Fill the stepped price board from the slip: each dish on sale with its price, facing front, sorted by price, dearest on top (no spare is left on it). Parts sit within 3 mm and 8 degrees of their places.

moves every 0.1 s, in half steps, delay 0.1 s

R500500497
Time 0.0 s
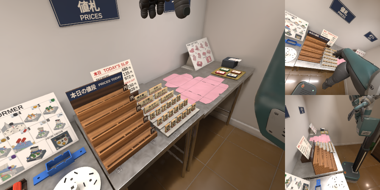C532 R504502307500600500468500595096t515488623i521606624m504606625r487607622l472604602e578447335

hold
Ri501500500r500489501l500498501
Ri502500500m501500500r500458494l502476507
Rm502500500r502437467l506446496
Rm502500500r503451448l507440468
Ri501500500l505464455
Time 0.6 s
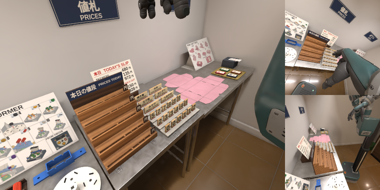C532 R504502307500600500468500595096t515488623i523605624m505606625r489548601l476560605e578447335

Rl501491466
Rl500501485
Rr500501495
R502504496l500500497
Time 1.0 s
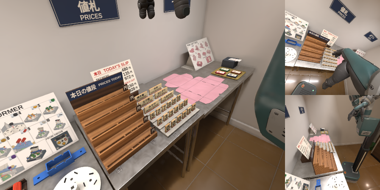C532 R504502307500600500468500595096t515488623i524605624m506606625r490539570l479539562e578447335

R502516496e500516500
R500532497e500534500
R502544499e500544500
R502552499e498544501
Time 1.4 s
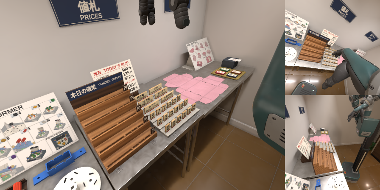C532 R505507307500600500468500595096t515488623i524605624m506606625r490540566l478539559e577453335

R500548497e498542501
R500542497e498540501
R502536496e500540500
R502538496e500540500
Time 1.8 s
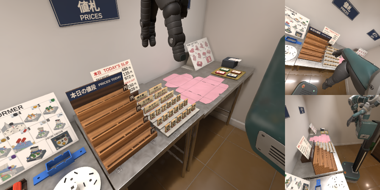C532 R505519307500600500468500595096t515488623i524605624m506606625r490540566l478539559e577462335

R500538497e502540499
R500538497e502540499
R500528497e503538497
Re503522497
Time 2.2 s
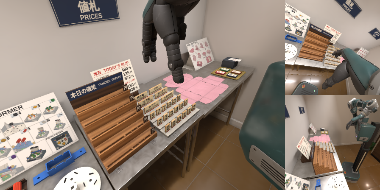C532 R505526307500600500468500595096t515488623i524605624m506606625r490540566l478539559e577471335

hold
hold
hold
hold
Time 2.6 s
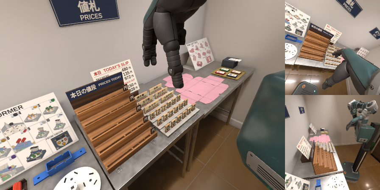C532 R504526307500600500468500595096t515488623i524605624m506606625r490540566l478539559e578472335

hold
B498500508
B495501523
B492502541
B489502554
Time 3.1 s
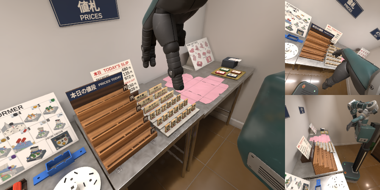C532 R503526303500600500464500593096t515488623i524605624m506606625r490540566l478539559e574472333

B487502563
B486502566
B487502564
B489502557
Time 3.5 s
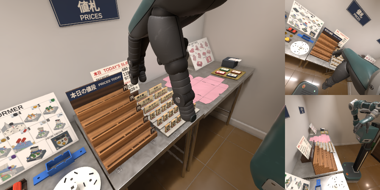C532 R500526283500600500447500585096t515488623i524605624m506606625r490540566l478539559e564472326

B491501546
B494501530
B498500513
hold
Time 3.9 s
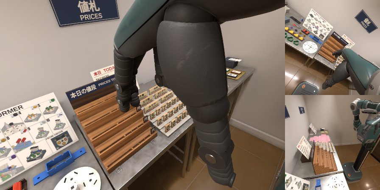C532 R500526270500600500437500578096t515488623i524605624m506606625r490540566l478539559e559472321

hold
hold
hold
hold
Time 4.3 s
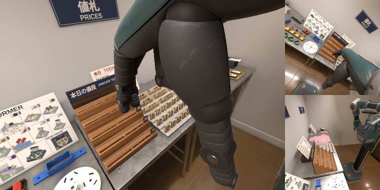C532 R500526271500600500437500578096t515488623i524605624m506606625r490540566l478539559e559472322

R504510517t500505501i500492501m500495500e516494510
R507522543t500510501i500486501m500489500e529492526
R511530568t500511501i500487500m500488500e522506556
R514540584t500513500i500489500m500488500
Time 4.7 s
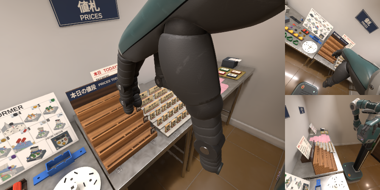C532 R501530277500600500437500578085t515495624i524594626m506598625r490540566l478539559e563472328

R513546595501500502500t500512500i500488500m500488500
R512548598t500512500i500488500m500488500
R513546595t500513500i500488500m500488500
R514546594503500500500t500511500i500488500m500488500
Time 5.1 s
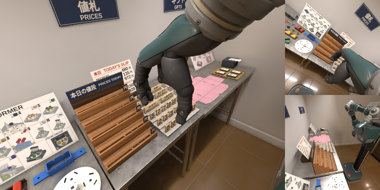C532 R503540298499600500437499578055t515511624i524579625m506583625r490540566l478539559e569478346

R513548595t500510500i500488500m500488500
R511548594504500502500t500509500i500495500m500489500
R511548594t500509500i500496500m500495500
R511548594503500503500t500503500m500496500e554542557
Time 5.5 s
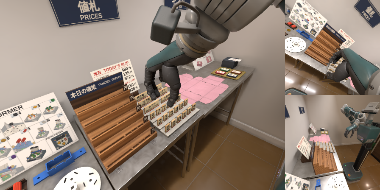C532 R506550320498600502437497578029t515523624i524567625m506568626r490540566l478539559e579487361

R511548594t500503500
R511548594504500502500t500504499i500497499m500496499r500500499
R511548594t500502500i500500499m500499500r500501500
R510548592503500503500i500501500
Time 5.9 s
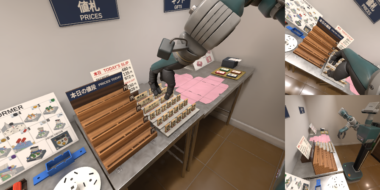C532 R508561341497600504437495578021t515529624i524564625m506564625r490540566l478539559e591497372

R510548592503500503500m500501500e559550535
R511548594504500502500
R510548595504500502500r500499500
R509548593503500503500
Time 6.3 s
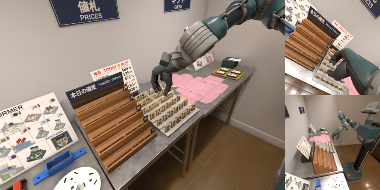C532 R511572363496600505437493577022t515528624i524565625m506565625r490541566l478539559e603509379

R510550592503500503500
R511550594504500502500e540540511
R510548595504500502500e535536508
R509548593503500503500e529538507
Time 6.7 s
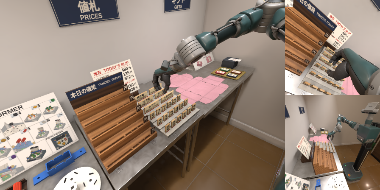C532 R513583384494600507437491577022t515528625i524565625m506565625r490540566l478539559e611518381

R510550592503500503500e523538507
R511550594e518534506
R510550595
R510548595503500503500
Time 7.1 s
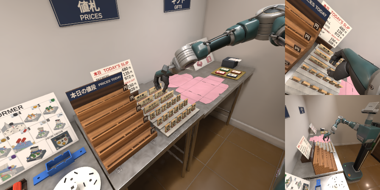C532 R516594406493599508437490577022t515528625i524565625m506565625r490540566l478539559e615525383

R509550593
R510548592
R508544583e479522506
R507538572503502500500e474516506
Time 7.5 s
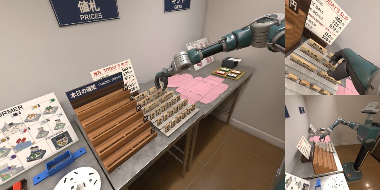C532 R519605427493599508437489577022t515528625i524565625m506565625r490540566l478539559e613531384

R504526553
R502516534501500502500
R503508516
hold
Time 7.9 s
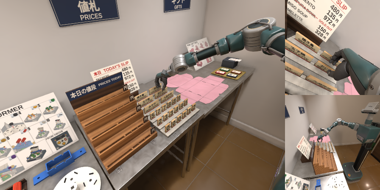C532 R520611438492599509437488577022t515528625i524565625m506565625r490540566l478539559e610534385

hold
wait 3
R499498496
R501496494
hold
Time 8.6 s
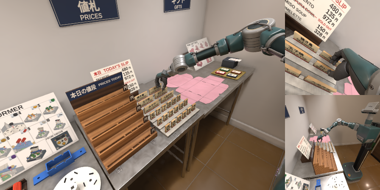C532 R520611438492599509437488577022t515528625i524565625m506565625r490540566l478539559e610534385

hold
hold
R503520503503502500500
R503540510504502499500
R503540507
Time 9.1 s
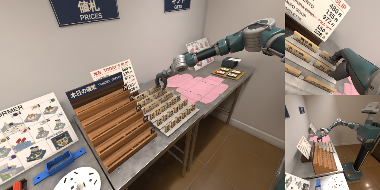C532 R520614438492599510438487577022t515528625i524565625m506565625r490540566l478539559e609536385

R500526500t500503500i500498500m500498500
R499512496i500499500m500499500
R499504496t500508498i499497499m500497499r500501499l501501499
Rt500503500i500496500m500497500r500501500l501500500
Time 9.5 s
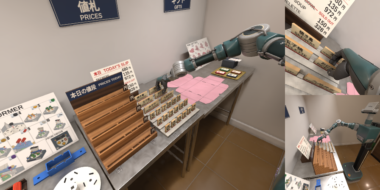C532 R520619439493599511438487577018t515531624i524564625m506564625r490540566l478539559e608539385

Rt500505499i500498500m500498500
Rt500499501i500500501m500500501r500500501l500500501
Rt500502500i500496500m500496500
Rt500502500
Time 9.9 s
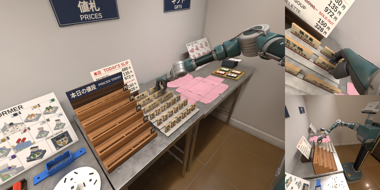C532 R520619440493599511438487577011t515535624i523561626m506561625r490541566l479539560e608539385

Rt500504500i500494500m500495500
Ri500495500m500496500
Rt500498500m501500500
Rt500506498i499498499m500498499r500500499l500500499
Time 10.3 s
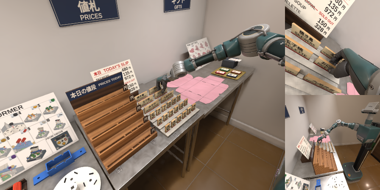C532 R520619440493599511438487577006t515535625i524556626m506557625r490541566l479539560e608539385

Rt501514495i499496498m500495497r500500497l500500497
R500496497t502518493i499494497m499493496
R502482496t502516494i499493497r500500497l501500497
R504464492i498492497m499493497r500500497e509480498
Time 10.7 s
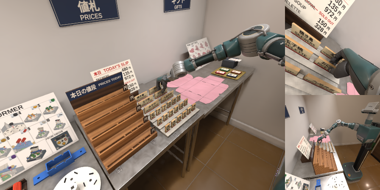C532 R520619440493599511438487577003t515538623i524556625m506556625r490540564l479539557e609538385

R508450475l501501498e522470495
R511444460r500500497l500501498e531470493
R505442442
R492444429499500498500r499500497l500500498
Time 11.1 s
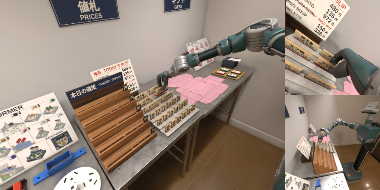C532 R522608434492599511438486577003t515538623i523556625m506556625r491540560l479540554e615532384

R479448417
R470454409500500497500r500501498l500501498e490474498
R462462402e476472499
R455466400500498497500e462476500
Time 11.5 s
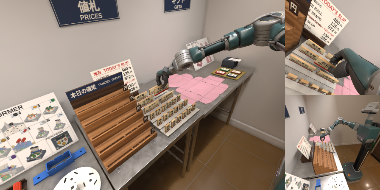C532 R517597416493599511438487577003t515538623i523556625m506556625r490541558l479541552e614526383

R452476400t501515495r500501499l500501499e452480501
R452482400500500497500e438478499
R450490399
R445496400500500497500i499491497r499501499
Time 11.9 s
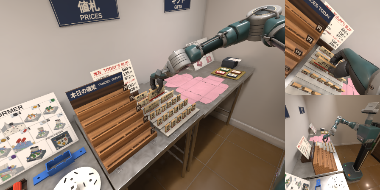C532 R506592394495599512437488577003t515538624i523556625m506556625r490542557l478542551e601521383

R444506402499500496500e411494492
R444512402e402494484
R443516404500500497500e401502480
R443522407e399510474
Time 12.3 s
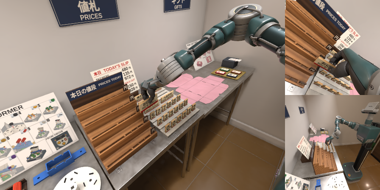C532 R492595371497599512437489577003t515538624i524556625m506557625r490543556l478542551e580520380

R441530408502500499500
R441534411502498499500
R441540414e402530456
R441544417502500499500
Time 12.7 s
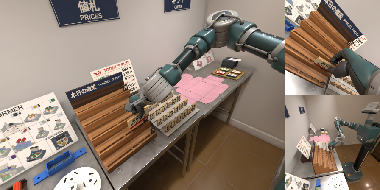C532 R481601354498599512437489577003t515538624i524556625m506557625r490543556l478542551e558525372

R443546420
R446546423
R450544432500500500500e442558457
R456538443e455576464
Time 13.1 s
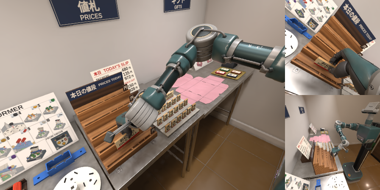C532 R468611338499599513437490577003t515538624i524556625m506557625r490543556l478542551e542536361

R468530457
R479520471e487558484
R490508485
hold
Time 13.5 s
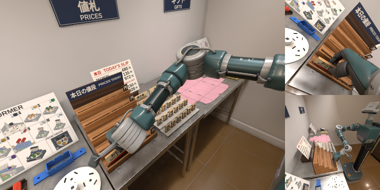C532 R462617329500599513437490577003t515538624i524556625m506557625r490543556l478542551e538548357

R503500500
hold
hold
hold
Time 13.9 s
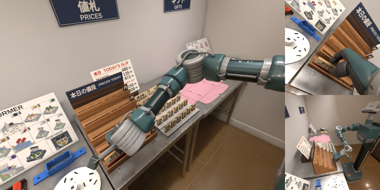C532 R462617330499599513437490577003t515538624i524556625m506557625r490543556l478542551e538548357

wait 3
R500500500
R500504503501504502500e503518500
R498504504
R498502501501502502500
R500502497
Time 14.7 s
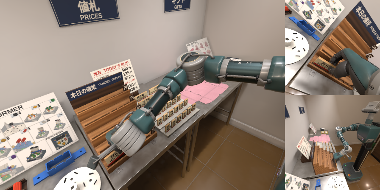C532 R462618331499599513438489578003t515538624i524556625m506557625r490543556l478542551e538550357

R502506496e504518502
R500508497e503524500
R502510499i498491496m500492496e507528502
R500508497e504524499
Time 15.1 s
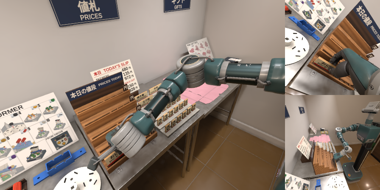C532 R462620330499599514438489578003t515538624i524556625m506556625r490543556l478542551e539554358

R500508497e504522499
R500508497e504522499
R502508499e504522499
R499506498e503520497
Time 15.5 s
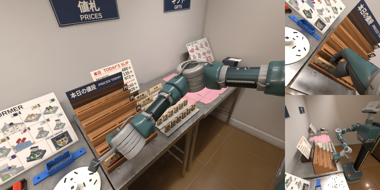C532 R462622330499599514438489578003t515538624i524555625m506556625r490543556l478542551e540559357

R497504497e506524498
R499504496498500501500e507524499
R502506499497500505500e515526506
R499500498500500500500e500498500
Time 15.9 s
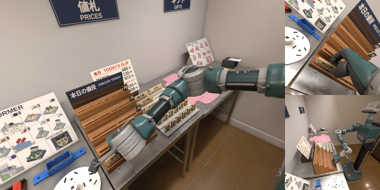C532 R462622330498599513439489578003t515538624i524555625m506556625r490543556l478542551e541564357

hold
hold
hold
R502498499
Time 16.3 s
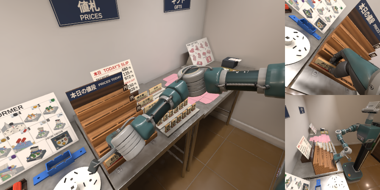C532 R461622330499599513439489578003t515538624i524555625m506556625r490543556l478542551e540562357

hold
hold
R500498497
R497496497e503516497
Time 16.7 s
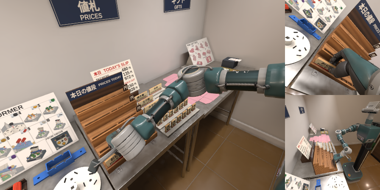C532 R461622330499599513439489578003t515538624i524555625m506556625r490543556l478542551e540562357

R499500498e505524496
R503508500e507522499
R503510500e507520499
R503510500e509524498
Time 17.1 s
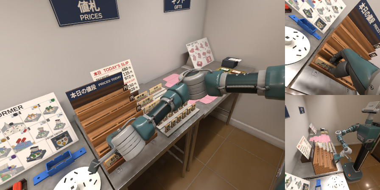C532 R461623330499599513439489578003t515538624i524555625m506556625r490543556l478542551e542567357

R503510500e509524498
R503512500e506518498
Re503512497
R499500498
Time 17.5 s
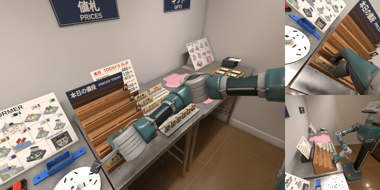C532 R462624331498599513439489578003t515538624i524555625m506556625r490543556l478542551e543570356

Rt503515494m499493497
hold
hold
hold
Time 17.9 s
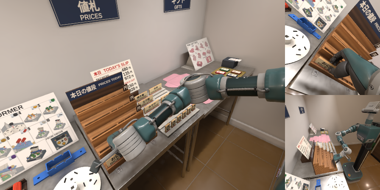C532 R462624331499599513439489578003t515538624i524555625m506556625r490543556l478542551e543570356

hold
Rt502513496i498493498m500494498
Rt501505499i499497499m500498499
Rt500499500i500501500m500501500
Rt500499500
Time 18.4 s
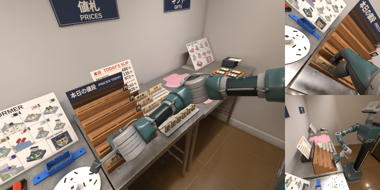C532 R462624331499599513439489578006t515536624i524556625m506557625r490543556l478542551e543570356

Rt500499500i500502500m500502500
Rt500498500i500502500m500502500
Ri500502500m500502500
Ri500502500m500502500r500500501l500500501
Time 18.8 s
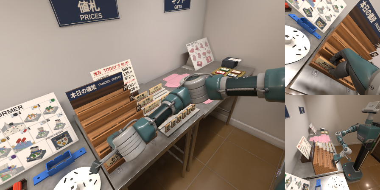C532 R462624331499599513439489578010t514534624i524558625m506559625r490543556l478542551e543570356

R502496496i500502500r500500503l500498504
R500484497t501499500i500502500m500501500r500499503l500499503
R502468499m500501500r500498506l501498505e500494503
R515462509l500500503
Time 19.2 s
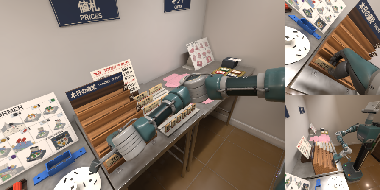C532 R462621331499599513439489578013t515533624i524561625m506561625r490541560l478540555e543569357

R534462524t500497500i500503500m500503500r500500504l500500503
R560468542t500495500i500504500m500504500r500500502
R578476552498500501500r500500502l501500501
R589488559l501500501e587490566
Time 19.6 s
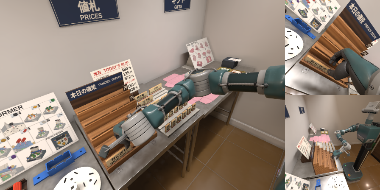C532 R473614339498599513439489578021t515529624i524564625m506564625r490541565l478540558e554568367

R592496560500498503500r500500502e596490561
R592500560l500499501e604490555
R593504558498500501500e610490547
R592506560498500501500
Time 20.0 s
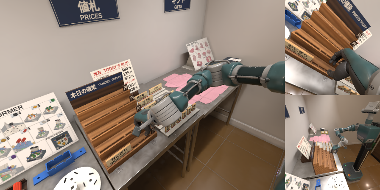C532 R494614352496599512438488578022t515528624i524565625m506565625r490541566l478539559e576565379

R592506560
R592508560498498501500
R591508558e631480512
R591508558500500503500e629474501
